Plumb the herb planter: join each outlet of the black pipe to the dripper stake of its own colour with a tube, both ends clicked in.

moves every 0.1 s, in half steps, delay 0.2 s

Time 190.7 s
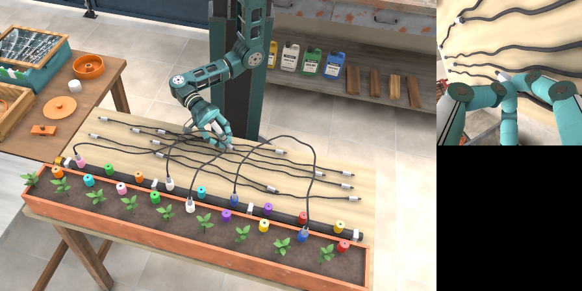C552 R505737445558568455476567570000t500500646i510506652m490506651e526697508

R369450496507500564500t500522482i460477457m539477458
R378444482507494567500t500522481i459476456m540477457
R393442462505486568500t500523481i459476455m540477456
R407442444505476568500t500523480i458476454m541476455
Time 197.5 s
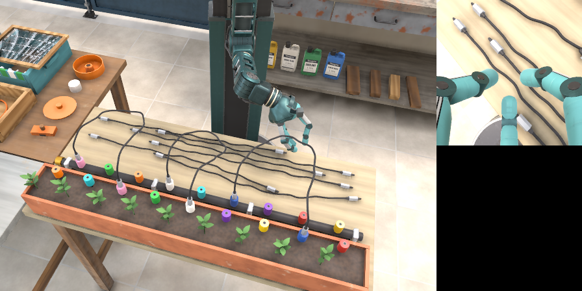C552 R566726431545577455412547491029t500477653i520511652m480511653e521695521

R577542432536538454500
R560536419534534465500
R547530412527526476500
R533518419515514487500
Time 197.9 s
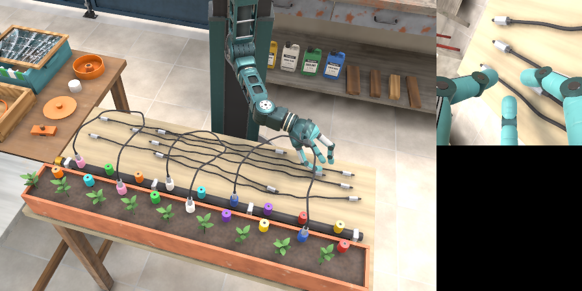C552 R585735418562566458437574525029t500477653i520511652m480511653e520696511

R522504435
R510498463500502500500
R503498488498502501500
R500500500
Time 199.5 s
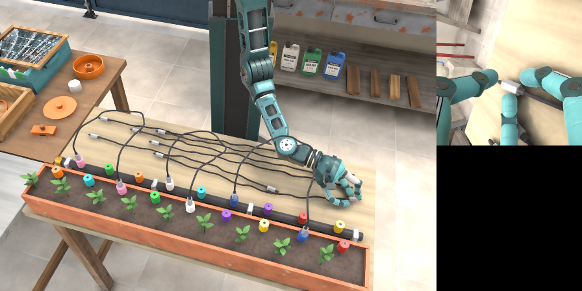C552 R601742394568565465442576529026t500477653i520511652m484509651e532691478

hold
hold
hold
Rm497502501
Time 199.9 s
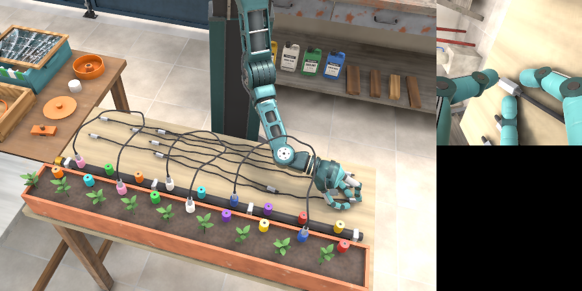C552 R601743393570565471440576525029t500477653i519511652m480512652e533688470

hold
R502502503498500501500
R505504506m498501501
hold
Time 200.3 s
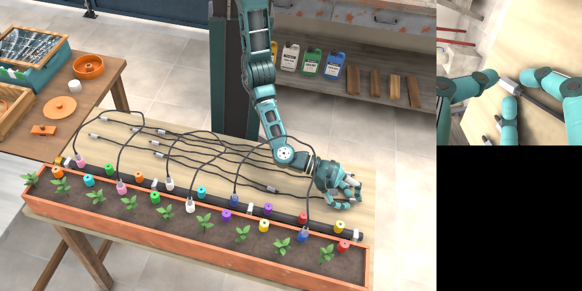C552 R601743393570565471440576525030t500477653i519511652m479512653e533688470

R502504503t500503500i498499500m500500501
Rt500504499i496498499m503498499
R501506502t500513494i485491492m515491492
Rt500525486i470483479m530483479
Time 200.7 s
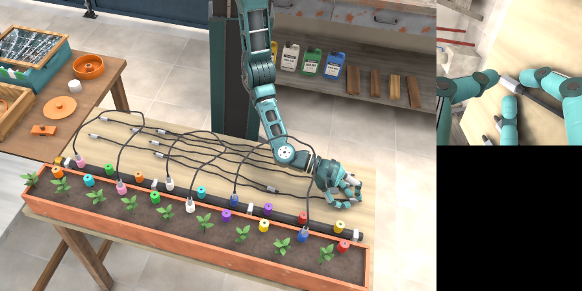C552 R602743394570565471440576525026t500479653i518511652m481511652e533688471

R502502499t500527484i469482475m532482475
Rt500525482i463479463m536479464
R500500500t500522482i459477455m540477456
Ri459476453m541477454
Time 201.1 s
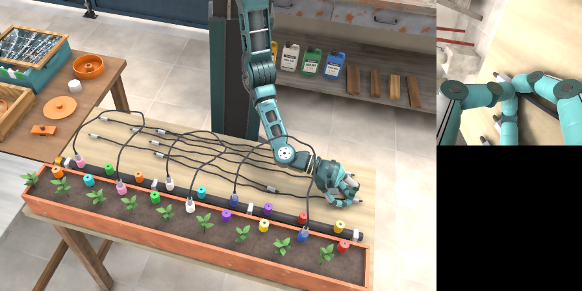C552 R602744394570565471440576525000t500499643i511506649m490506648e533688471

R500502500t500520484i459476452m541476453
hold
Ri458476451m541476452
hold
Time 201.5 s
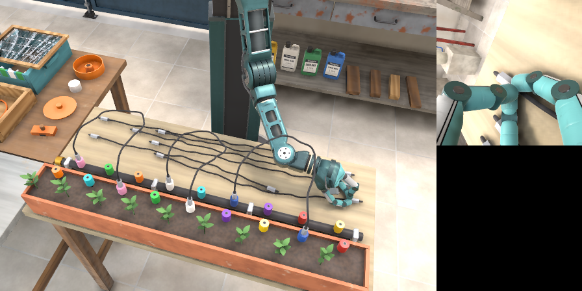C552 R602744394570565471440576524000t500502641i510506650m490506649e533688471

hold
R498486501500498500500t500520483i458476450m542476451
R489470505
R452470520
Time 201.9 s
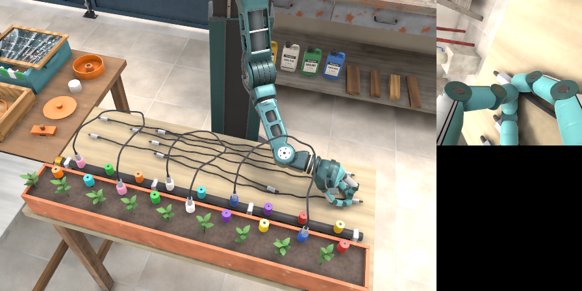C552 R602744394570565471440576524000t500502642i510506650m490506650e533688471

R419482542
R427488573494498505500
R456486589485492511500
R481478573470486524500
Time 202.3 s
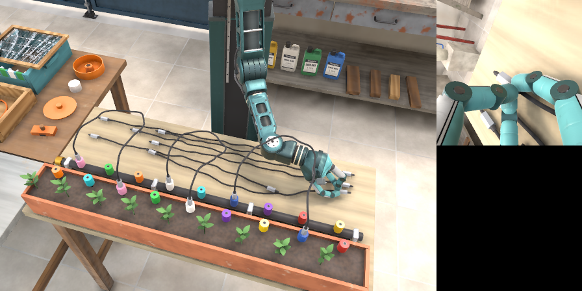C552 R590739401570565471439576524000t500502642i510506650m490506650e527693481

R499472540459480535500
R508470511453474541500
R510468493456474545500
R510466476460474547500
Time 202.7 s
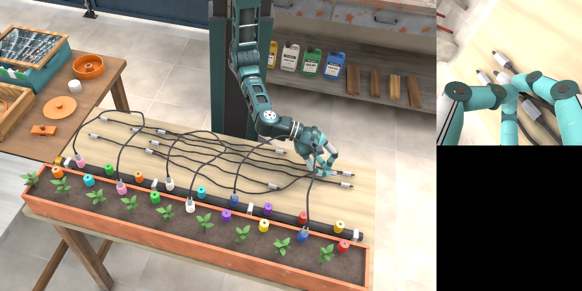C552 R587734414559571462423564498000t500502642i510506650m490506650e523696499

R512464462464472549500
R514462445469472552500
R517462431472476557500
R517462421480480561500
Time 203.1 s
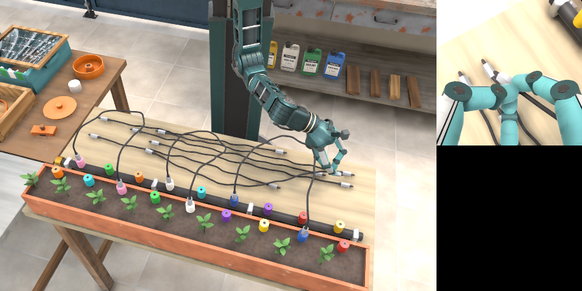C552 R588727408541577450410527467000t500502642i510506650m490506650e526696494

R513460416485484565500
R509458414489490567500
R506458416489494567500
R499468424490496564500
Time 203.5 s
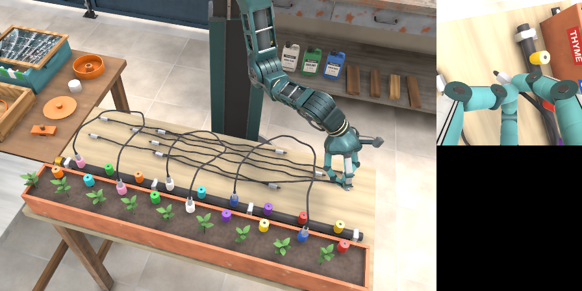C552 R590718390511582444414479453000t500502642i510506650m490506650e538688473

R492484431491496559500
R492502444492492550500
R491518460493490537500
R494534477495492524500
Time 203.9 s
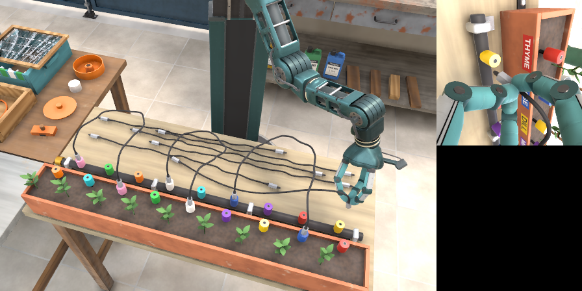C552 R589713374476575438435441453000t500502642i510506650m490506650e554673456

R496540491498496511500
R499528498
hold
R500502500
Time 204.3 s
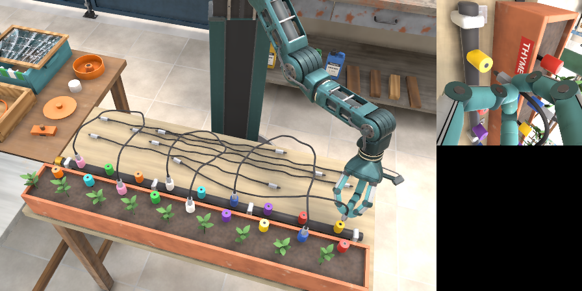C552 R587720369468569435448430451000t500502642i510506650m490506650e559666452

hold
hold
R498508501495500504500
R498516501492500506500
R500518503
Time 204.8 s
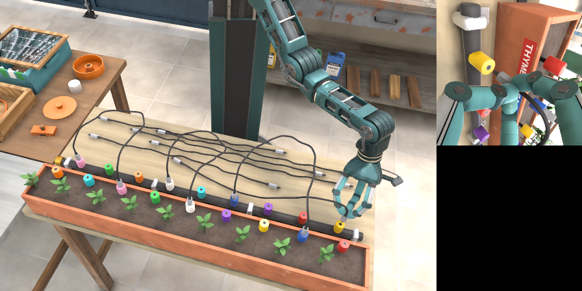C552 R587720369468569435447430452000t500502642i510506650m490506650e559666452

R500516500
R500514500
R500512500
R500514503
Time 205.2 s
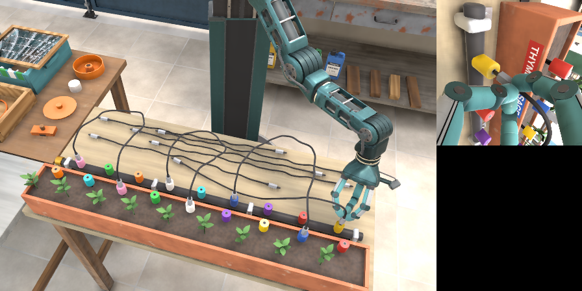C552 R587724369466566433449427454000t500502642i510506650m490506650e559667453

R500516503
R500520503
R500522503
R499526506
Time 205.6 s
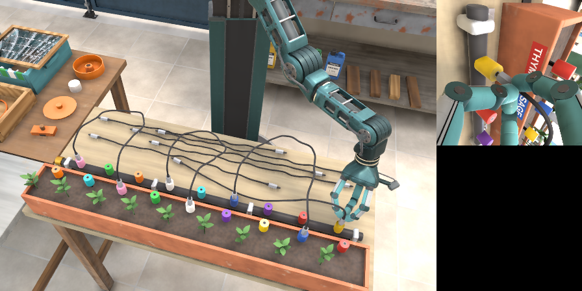C552 R587725369466566432449427455001t500502642i510506650m490506650e560667453

R499530506
R499534506
R499536506
hold
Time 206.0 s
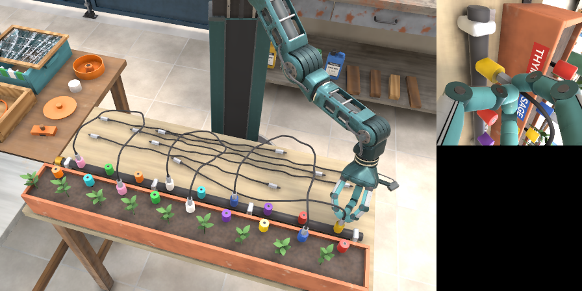C552 R587727370466565432449426455001t500502641i510506650m490506650e560667453

hold
hold
R498514504503500500500t500519484m542476451
R498502501500500500500t500511493i465480466m535480467
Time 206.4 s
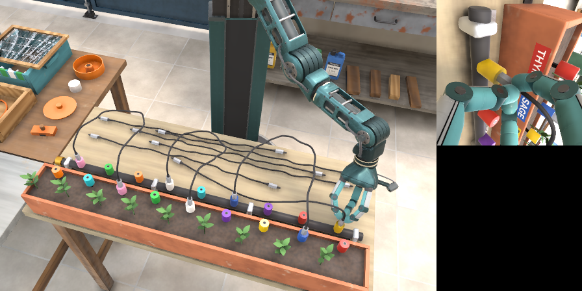C552 R587727369466564431449426456001t500503641i510506650m490506650e560666453

R500498503t500491505i487493491m512493491
R503496508t500476510i507504501m493504501
R512488526t500476510i510506502m490506502
R521482549500498500500i511507503m488507504
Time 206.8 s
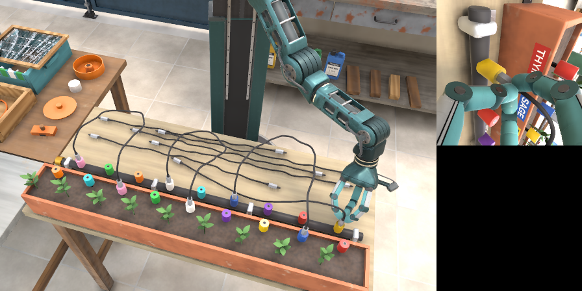C552 R587727369466564431449426456000t500500643i510506650m490506650e559668455

R523480572499490508500t500494502i506504502m493504502
R518484586497480517500i502501501m498501501
R498494583495468531500i499500500
R478506572496456542500m501499500
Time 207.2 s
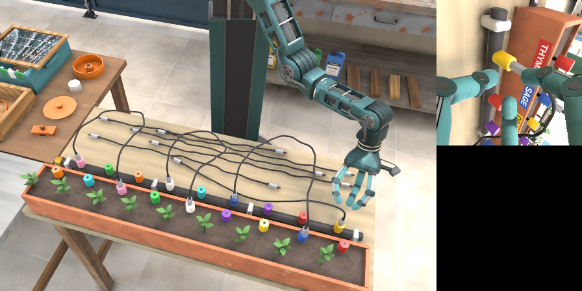C552 R592723381468562429454424454030t500478652i521512653m479512653e559674462

R467514563497450547500
R462518557500448547500
R459518552502450548500
R456518549504452549500
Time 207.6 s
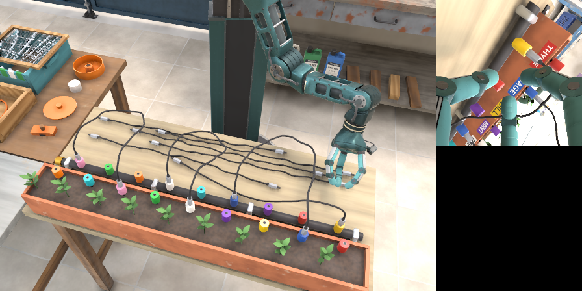C552 R588724397476552418496415447030t500477652i520512653m480512653e553685477

R454516548506452550500
R451514548509452550500
R449514549511454549500
R448514548514454549500
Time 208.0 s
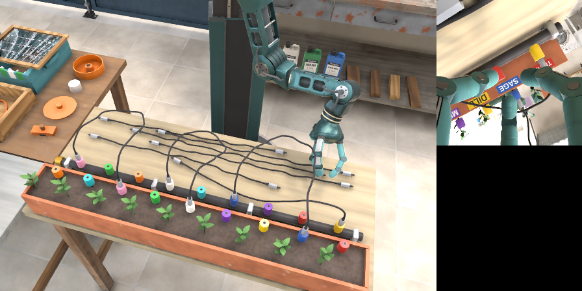C552 R579727408490550414546426451029t500477652i520512653m480512653e543692489

R444512546518456551500
R441512545520458552500
R440510543522460551500
R435508543525462551500
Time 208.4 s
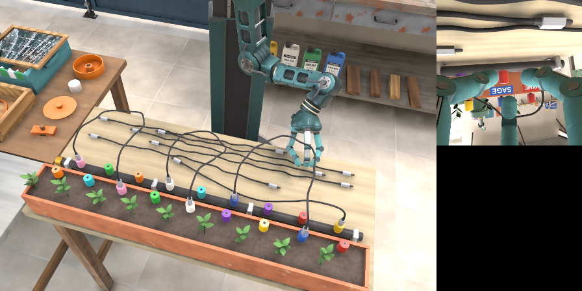C552 R567730418498558419583455466029t500477652i520512653m480512653e532696498

R431508541528464552500
R424508538530468552500
R418506537534472554500
R414504535537476555500
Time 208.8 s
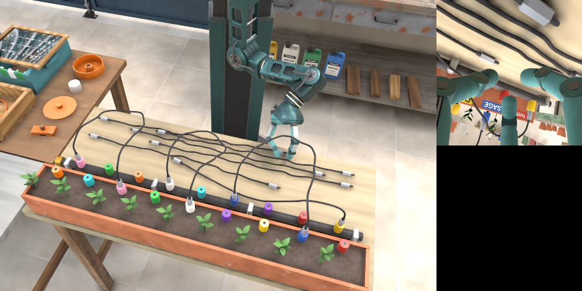C552 R552732428495573432599495488029t500477652i520512653m480512653e522697506

R411506535542484554500
R407508533545490551500
R404512531546500550500
R398516527548510549500
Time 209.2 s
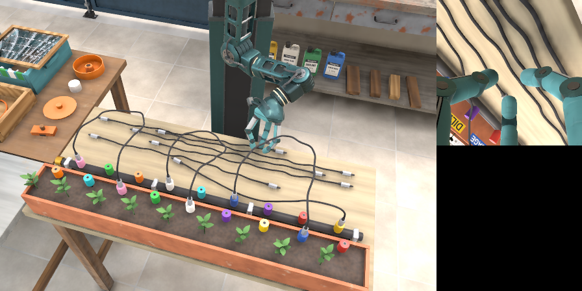C552 R533734437473584454594534508029t500477652i520512653m480512653e517696510

R393518513543526545500
R393520496532538541500
R403516469515544534500
R414508446501544529500
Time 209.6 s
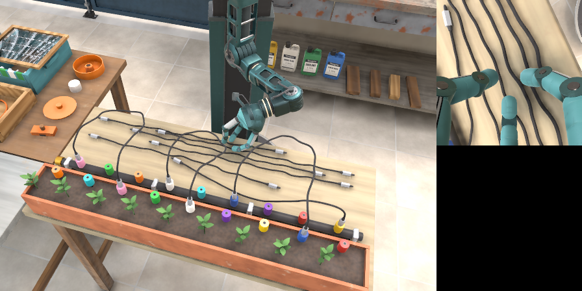C552 R509737443442580488579559514029t500477652i520512653m480512653e520697509

R425500441495538524500
R434500444493528517500
R445500451494516509500
R453500460498508504500
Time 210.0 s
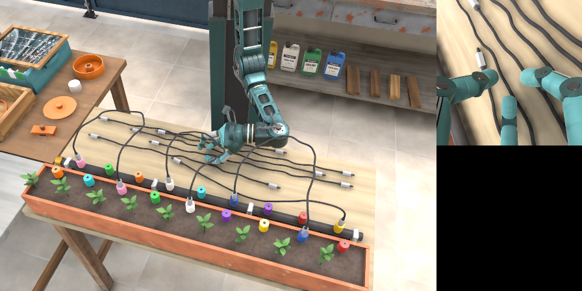C552 R491738434427568511567574494029t500477652i520512653m480512653e527695490

R472500478
hold
hold
R502498499
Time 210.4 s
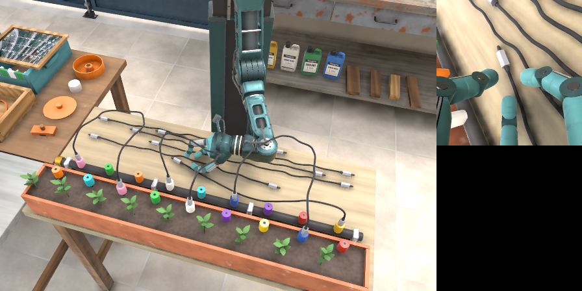C552 R482738427426565514564576489029t500477652i520512653m480512653e526692478

R497500500498496501500
R475502506498482501500
R453506514498468501500
R451514514498476501500
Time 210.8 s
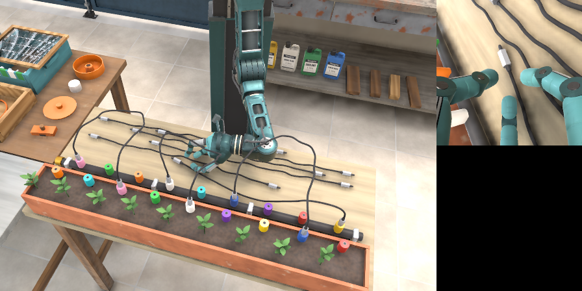C552 R481738427425565511564576490029t500477652i520512653m480512653e526692479

R460520507498490501500
R477520499
R488514497
R491506491500490500500
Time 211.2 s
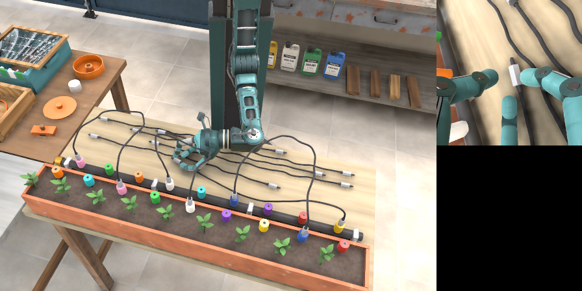C552 R472741429424565500565576499029t500477652i520511653m480512653e523695490

R492504489500482500500
hold
R498502497500496500500
R499502498500498500500
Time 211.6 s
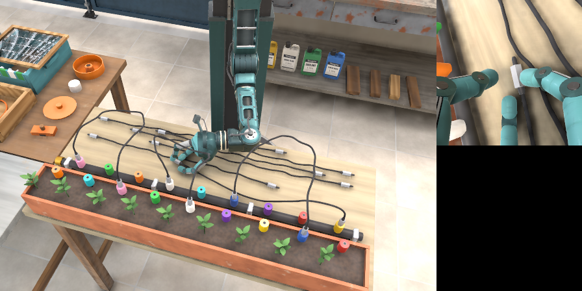C552 R470743427424565495565576504029t500477652i519511652m480512653e522696492

R499502498
R499502498500502500500
R497506502500514500500i501501500
R495508506500526500500
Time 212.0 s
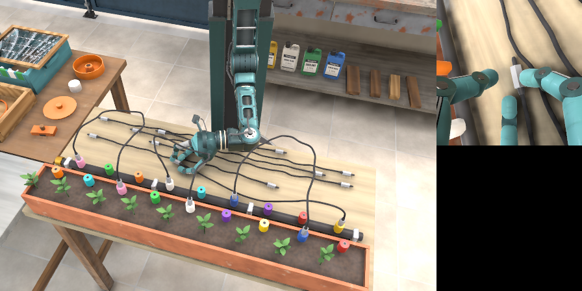C552 R470743427424565494565576505029t500477652i519511652m480512653e522696493

R495508504500522500500
R497506502t500503500i501500502m502499500
Rt500504499i498499500m504498499
R500506503t500513494i486492493m515491492
